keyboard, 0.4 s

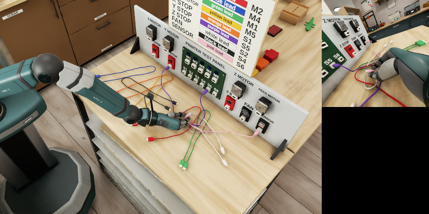R 97 986 723, 69 42 59, 65 0 -76, 1, tips 15 35 124, 16 58 126, 7 44 67. Base. Camera 1009, -1 78 62, 100 1 0

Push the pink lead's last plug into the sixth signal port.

> a19 r9 s46 k1 e3 j1 x1 thumb 0 -1 1 index 0 1 1 middle 0 0 1
